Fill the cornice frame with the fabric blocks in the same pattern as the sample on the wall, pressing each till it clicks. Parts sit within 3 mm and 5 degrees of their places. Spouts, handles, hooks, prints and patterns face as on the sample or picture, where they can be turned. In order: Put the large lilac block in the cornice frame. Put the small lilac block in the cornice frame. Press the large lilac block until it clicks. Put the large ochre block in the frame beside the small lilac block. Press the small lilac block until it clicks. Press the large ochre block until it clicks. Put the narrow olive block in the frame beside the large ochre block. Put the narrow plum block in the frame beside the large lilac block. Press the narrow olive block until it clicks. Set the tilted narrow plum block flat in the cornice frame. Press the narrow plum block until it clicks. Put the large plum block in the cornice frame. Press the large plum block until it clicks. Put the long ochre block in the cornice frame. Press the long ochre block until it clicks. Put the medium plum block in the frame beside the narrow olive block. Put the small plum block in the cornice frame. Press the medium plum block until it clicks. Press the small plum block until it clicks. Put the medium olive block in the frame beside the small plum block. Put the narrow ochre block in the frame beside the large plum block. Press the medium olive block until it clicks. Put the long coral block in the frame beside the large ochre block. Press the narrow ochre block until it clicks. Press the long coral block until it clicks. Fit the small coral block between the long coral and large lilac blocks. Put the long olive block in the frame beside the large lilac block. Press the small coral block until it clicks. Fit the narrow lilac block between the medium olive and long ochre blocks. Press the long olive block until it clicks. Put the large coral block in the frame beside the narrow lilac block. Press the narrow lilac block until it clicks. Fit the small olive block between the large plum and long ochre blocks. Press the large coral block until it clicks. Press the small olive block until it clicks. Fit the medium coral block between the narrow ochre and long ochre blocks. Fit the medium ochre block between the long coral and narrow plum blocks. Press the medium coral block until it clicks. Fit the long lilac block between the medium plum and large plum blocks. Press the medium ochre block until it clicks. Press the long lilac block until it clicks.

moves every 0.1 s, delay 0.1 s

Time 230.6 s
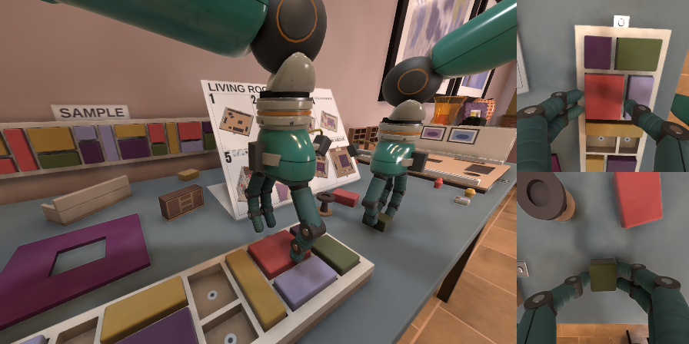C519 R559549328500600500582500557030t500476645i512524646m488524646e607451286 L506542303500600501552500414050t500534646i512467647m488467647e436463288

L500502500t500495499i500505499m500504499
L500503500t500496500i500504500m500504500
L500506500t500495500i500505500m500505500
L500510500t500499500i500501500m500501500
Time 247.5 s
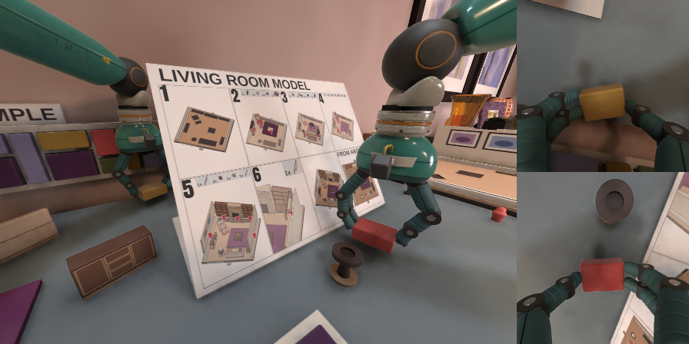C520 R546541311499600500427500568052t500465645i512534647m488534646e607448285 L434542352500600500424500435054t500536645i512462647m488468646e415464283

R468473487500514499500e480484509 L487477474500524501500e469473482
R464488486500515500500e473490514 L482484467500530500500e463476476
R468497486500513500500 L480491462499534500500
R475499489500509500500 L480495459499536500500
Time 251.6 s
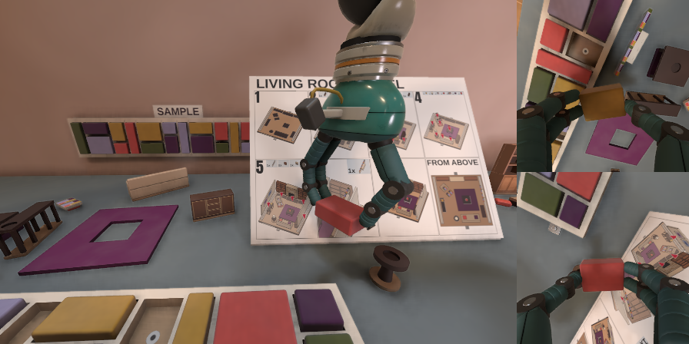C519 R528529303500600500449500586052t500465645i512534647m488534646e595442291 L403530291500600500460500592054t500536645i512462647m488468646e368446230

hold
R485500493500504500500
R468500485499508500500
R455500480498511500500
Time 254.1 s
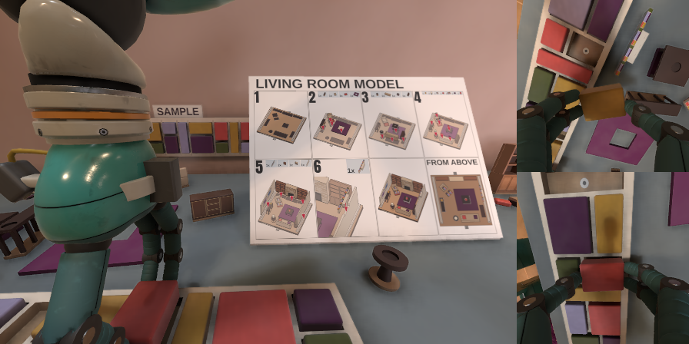C519 R473541279499600493498507600052t500465645i512534647m488534646e538450300 L403530291500600500460500592054t500536645i512462647m488468646e368446230

R500507500
hold
hold
Rt500512498i500490499m500490499
R500501500t500504500i500497500m500497500
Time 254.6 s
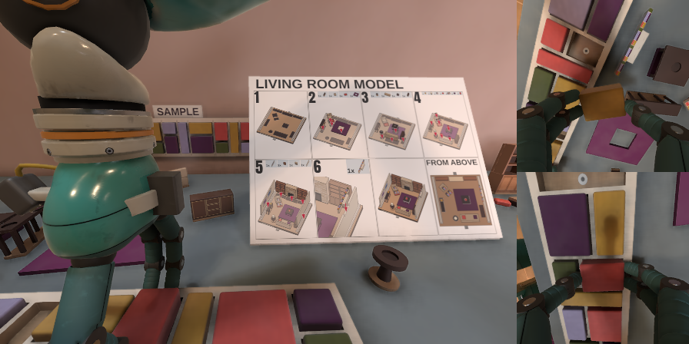C519 R473543279499600492498508600052t500465645i512534646m488534646e538452300 L403530291500600500460500592054t500536645i512462647m488468646e368446230

R500500500t500499500i500501500m500501500
R500498500t500498500i500502500m500502500e497494498
R501494499504500500500t500497500i500503500m500503500e495487496
R501491498507500500500t500497500i500503500m500503500e495484495
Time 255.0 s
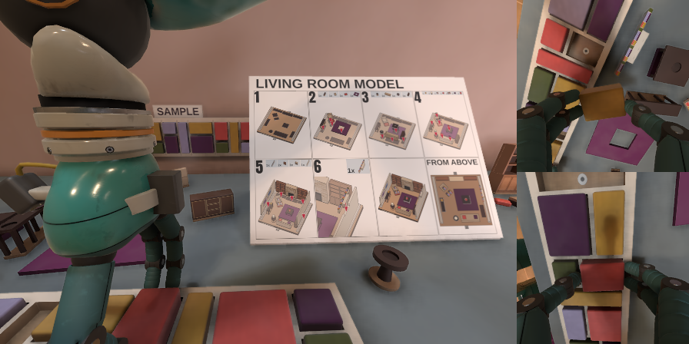C519 R473543279499600492498508600055t500463645i512536647m488535647e538451300 L403530291500600500460500592054t500536645i512462647m488468646e368446230

R501493498506500500500
Rm500502500
Rt500499500
Ri500501500
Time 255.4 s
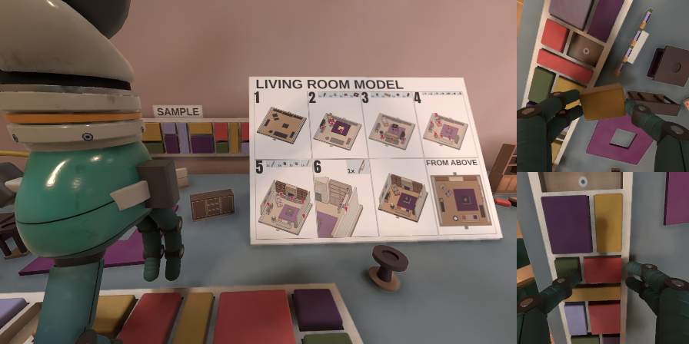C519 R474540278500600500498500600061t500460645i512538647m488538647e536447299 L403530291500600500460500592054t500536645i512462647m488468646e368446230

Rt500504501i500496500m500496500
Rt500512501i500488500m500488500
R500501500t500512500m500488500
R500502500t500512500i500488500m500488500
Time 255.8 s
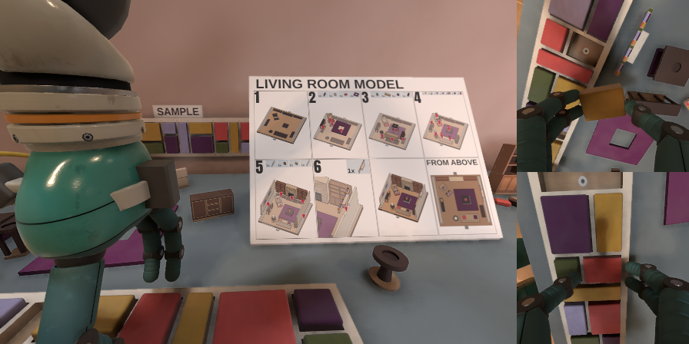C519 R474540278500600500498500600054t500464646i512535647m488535647e536447299 L403530291500600500460500592054t500536645i512462647m488468646e368446230

R500502500t500504499i500497499m500497499
R500502500t500508498i500493499m500494499
R500502500t500502500i500498500m500498500
R500506500t500507498i500494499m500494499
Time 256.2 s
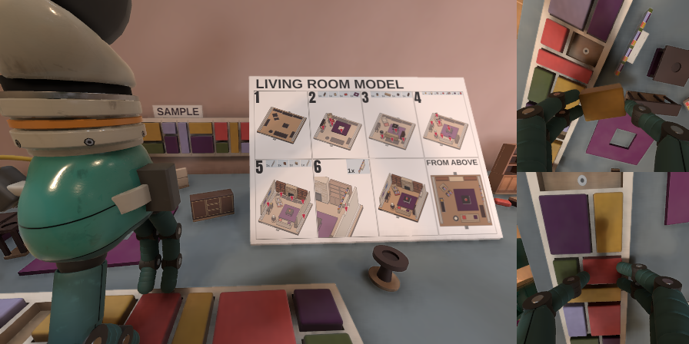C519 R474541278500600500498500600033t500475645i512525646m488525646e536447299 L403530291500600500460500592054t500536645i512462647m488468646e368446230

R500510500t500499501i500499500m500499500
R500511500t500503499i500497499m500497499
R500513499t500506499i500495499m500495499
Rt500507498i500494499m500494499
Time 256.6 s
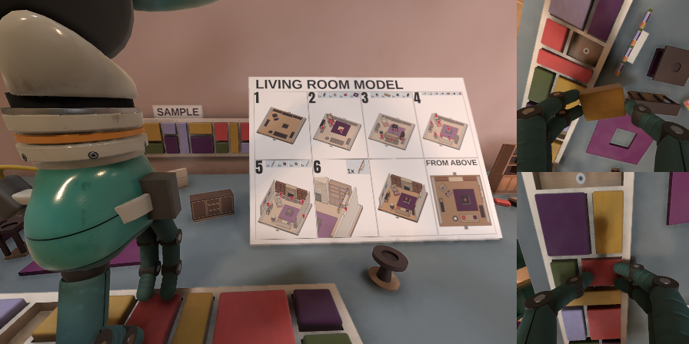C519 R473542279500600500498500600026t500479644i512522646m488522646e536448299 L403530291500600500460499592054t500536645i512462647m488468646e368446230

Rt500510498i500492499m500492499
Ri500493499
Rt500504500i500496500m500496500
R502507498t500499501i500499501m500498501 L499499499500501500500
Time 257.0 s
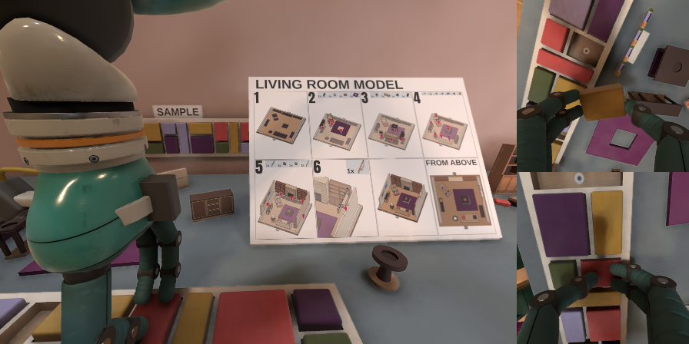C519 R473543279499600501498499600012t500487642i512516644m488517644e535449299 L403530291500600500460500592054t500536645i512462647m488468646e368446230

R505488499499498500500t500493502i500504502m500503502 L493499494499507500500
R513468502500496500500t500484504i500512503m500511503 L487500488498514500500
R531462508501493500500t500480503i500516502m500516502 L483500483497520499500
R550473510500490500500i500514501m500514501e554477502 L480502479496524499500
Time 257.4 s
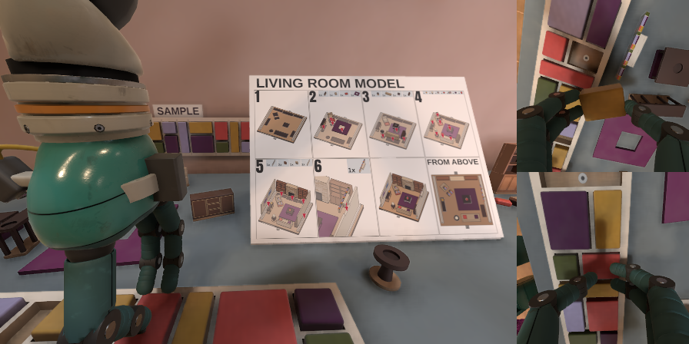C520 R476537279499600501495499600020t500482643i512519645m488519645e540444299 L400530288500600499470501595054t500536645i512462647m488468646e367446227

R561487512499488500500e564486501 L479506479496525499500
R564496513499487499500e567493498 L481510481496525499500
R564499513499488499500e566497492 L487514488496521499500
R564501512500488499500e568500487 L493516493497516499500
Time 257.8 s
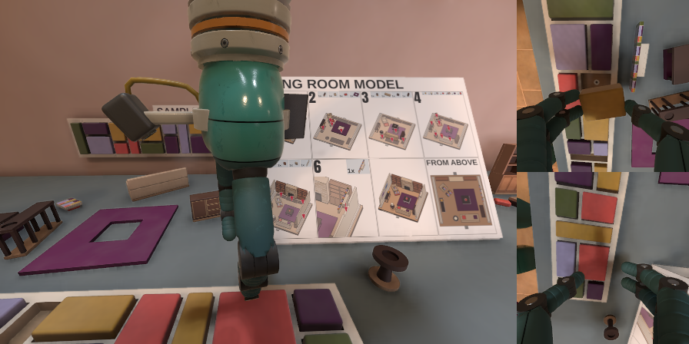C519 R500529284499600501478499598048t500467645i512532646m488532646e566438299 L391532279501600493506507600054t500536645i512462647m488468646e365447219

R563500513500488499500e567500480 L497510498498510500500
R564501513500488499500e566502473
R564499513500487499500e565500465 L500499500
R564502512500487499500
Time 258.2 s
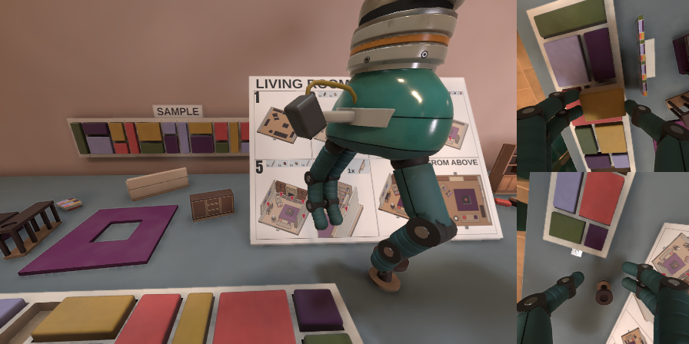C519 R528529289499600501461499592049t500467645i512533646m488533646e595438290 L389536278500599490522510597054t500536645i512462647m488468646e365447220

R564499513500488499500
R564501512500488499500
R564500513500487499500
R565500513500487499500
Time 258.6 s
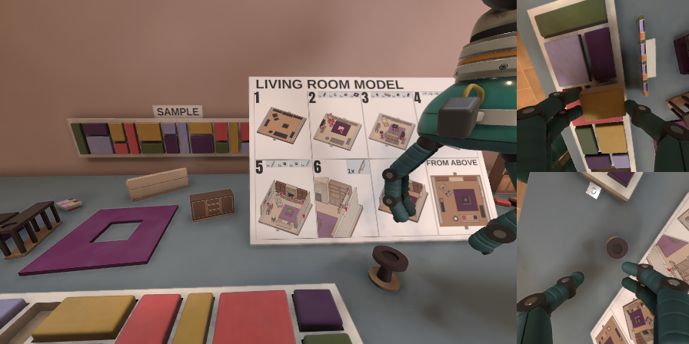C519 R555530294499600500445499584049t500467645i512533646m488533646e620441270 L389537277500599489522510597054t500536645i512462647m488468646e365448220

R565501513500487499500
R564501513500487498500
R564500513500487498500
R564500513500487499500
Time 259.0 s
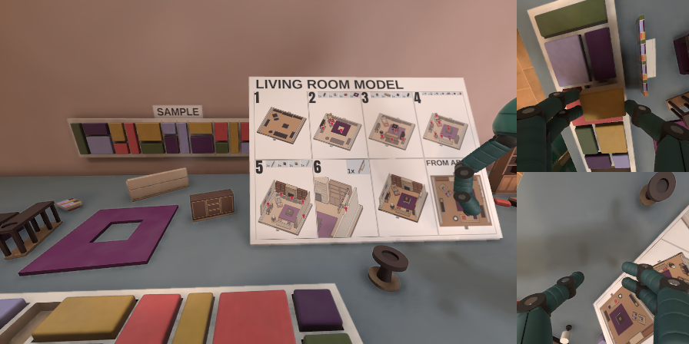C519 R583530300499600500430499572049t500466645i512533646m488533646e632445250 L389537277500599489521510597054t500536645i512462647m488468646e365448220

R564500513500487499500
R564500513500487499500
R564500513500487499500
R563501514500487499500
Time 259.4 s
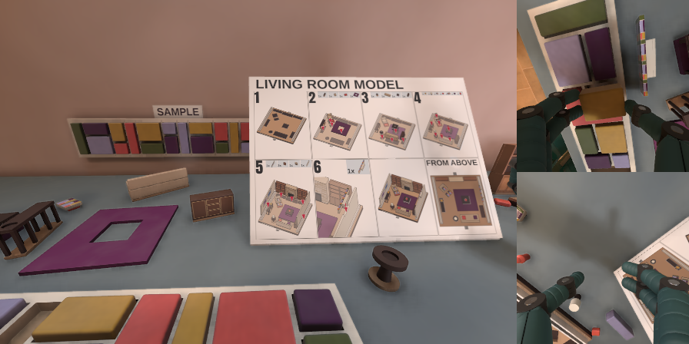C519 R611530305499600500418499558049t500466645i512533646m488533646e636446239 L389537277500599489521510597054t500536645i512462647m488468646e365448220

R563501516500488499500
R562500520500488499500
R557500528500487499500
R549500536500487499500e485502545
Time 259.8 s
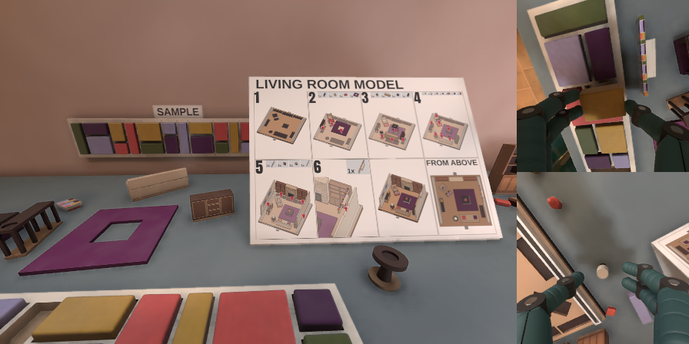C519 R638530312499600500409499542049t500466645i512533646m488533646e635447242 L389537277500599489521510597054t500536645i512462647m488468646e365448220

R523500547500487499500e480506554
R494497556500487498500
R471502553499487499500 L499500500500500499500
R459501549501488499500
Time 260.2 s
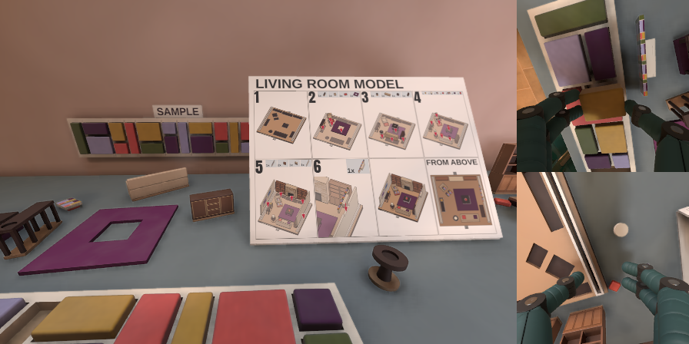C519 R649530331499600500403499524049t500466645i512533646m488533646e627449263 L389537277500599489521510597054t500536645i512462647m488468646e365447220

R461506540501489499500 L500500500
R468511532500491499500
R479518520500493500500
R488520511501495500500e490510513
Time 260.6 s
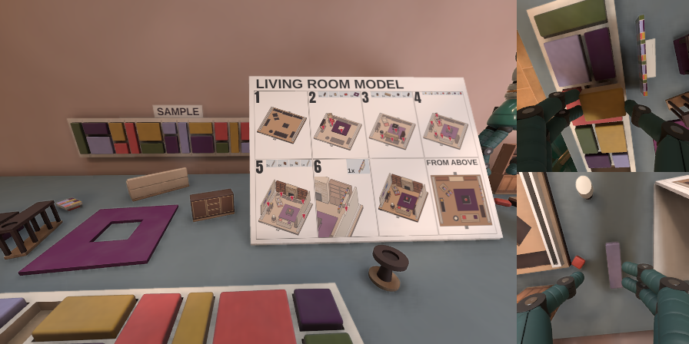C519 R635531347500600500400500509049t500466645i512533646m488533646e617455279 L389537277500599489522510597054t500536645i512462647m488468646e365448220

R496513504500497500500e493505507
hold
hold
hold
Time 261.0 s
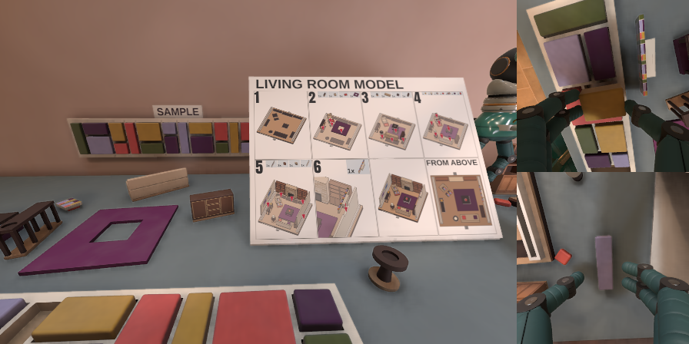C519 R630538352500600499400500502049t500466645i512533646m488533646e613458283 L389537277500599489522510597054t500536645i512462647m488468646e365448220

R501500500
hold
hold
L499500501
hold
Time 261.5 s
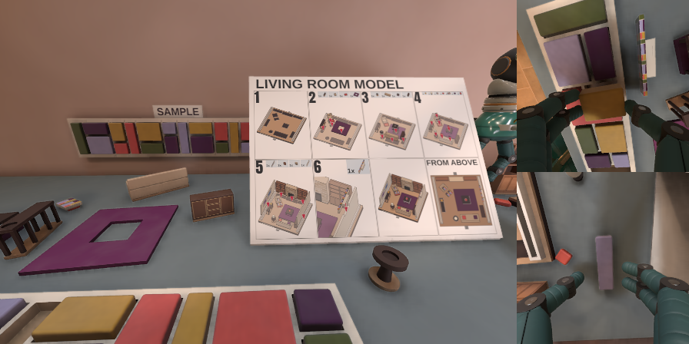C519 R630538352500600500400500503049t500466645i512533646m488533646e613458283 L389537277501599489522510597054t500536645i512462647m488468646e365448220

hold
hold
R497511500501500500500t500505500i500495500m500495500 L503504497500499501500
R495522500 L505508495
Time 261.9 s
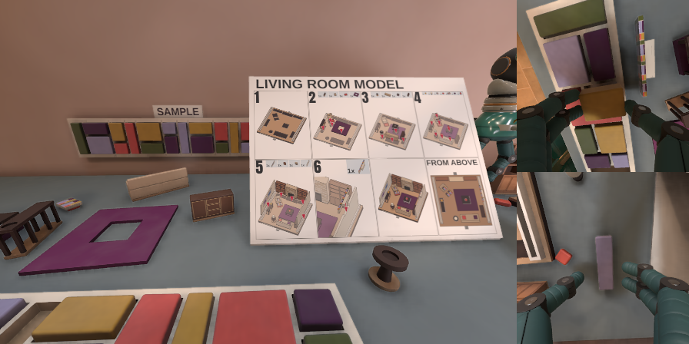C519 R630538352500600500400500503049t500466645i512533646m488533646e613458283 L389537278501599489522510597054t500536645i512462647m488468646e365448220

R497524499 L504512496
R499518500t500505500i500495500m500495500 L502514499
R500511500t500505500i500495500m500496500 L500514500
R500505500i500495500m500496500 L499511500
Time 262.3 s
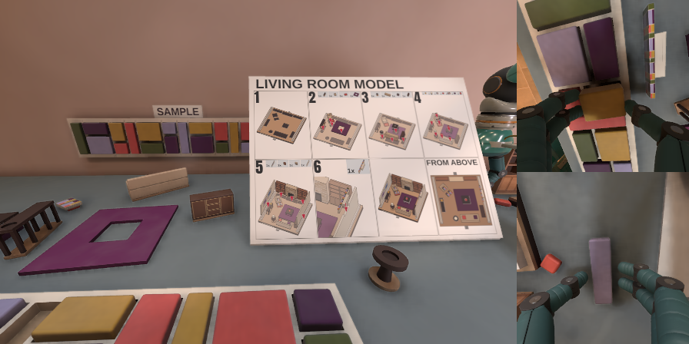C519 R629547352500600500400500503037t500473645i512527646m488527646e613462283 L391542276500599489521510597054t500536645i512462647m488468646e365449221

Rt500505500i500495500m500496500 L500506499
Rt500505500i500495500m500496500
Ri500495500m500496500
Rt500505500i500495500m500496500
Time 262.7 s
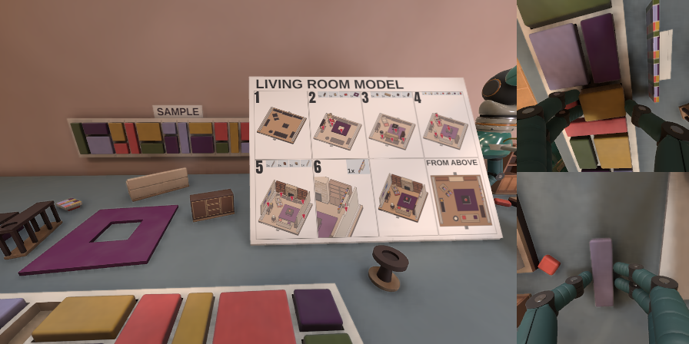C519 R629548352500600500400500503027t500478645i512521646m488522646e613463284 L391544276500599489521510597054t500536645i512462647m488468646e365450223

Rt500499500i500501500m500496500 Lt500488498i500512498m500508498
Rt500501500i500499500m500501500 L500501500t500496500i500504500m500503500
Rt500506498i500495499m500497499 Lt500501500i500499500m500499500
Rt500513495i500490497m500493497 L500500501t500502500i500498500m500498500
Rt500516494i500488496m500489496 L500498500t500502500i500496500m500496500
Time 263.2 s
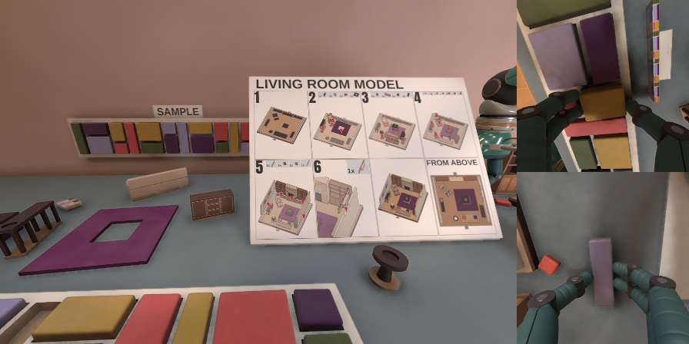C519 R629548352500600500400500503024t500479645i512520647m488521646e613463284 L391545276500599489521510597057t500538645i512462647m488467646e365450223

Ri500488496 L500493498506500500500m500497500
Rm500489497 L500489497511500500500
Ri500488496 L500492497509500500500t500501500i500501500m500497500
L500497499
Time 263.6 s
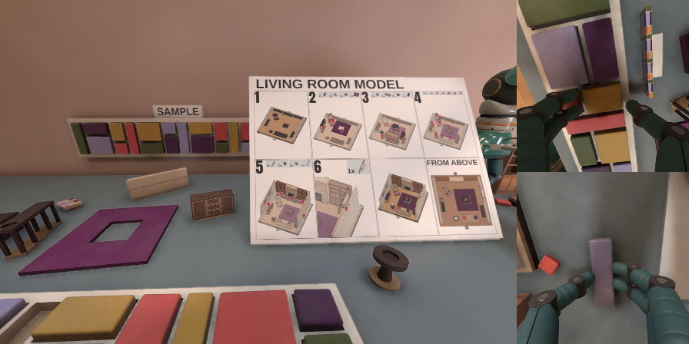C519 R629548352500600500400500503021t500481645i512519647m488520646e613463284 L391541276500600499521501598061t500539645i512459647m488464646e364448217

hold
Lm500498501
Lt500496500i500504500m500504501
L500501500t500488500i500512500m500512500
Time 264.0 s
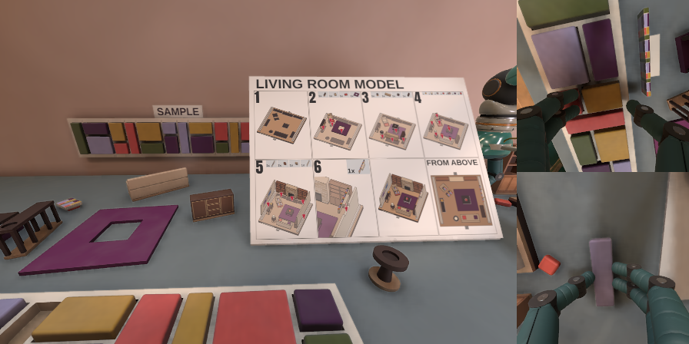C519 R629548352500600500400500503021t500481645i512519646m488520646e613463284 L391541276500600500521500598062t500540645i512460647m488461646e364448215

Lt500488500i500512500m500512500
L500502500t500488500i500512500m500512500
L500502500t500498500i500502500m500502500
L500502500t500493498i500505499m500505499
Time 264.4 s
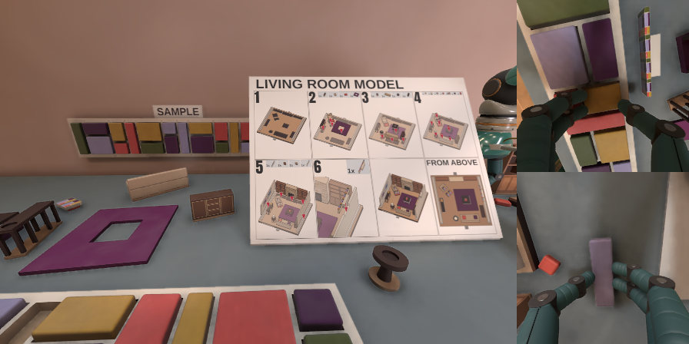C519 R629548352500600500400500503021t500481645i512519646m488520646e613463284 L391542276500600500521500598036t500527646i512473647m488474647e364448215

L500502500t500499500i500501500m500501500
L500506500t500493499i500506499m500506499
L500510500t500499501i500503500m500502500
L500511500t500497499i500503499m500503499
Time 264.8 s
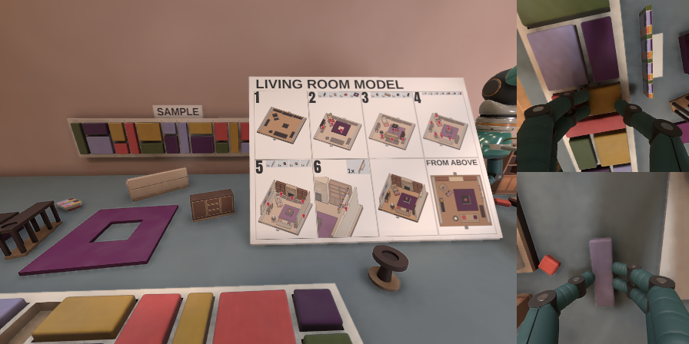C519 R629548352500600500400500503021t500481645i512519646m488520646e613463284 L391543276500600501521500598029t500523645i512476646m488477646e364449216

L500513499t500492498i500507499m500507499
L500513499t500487496i500510498m500509498
Lt500487496m500510498
Li500508499
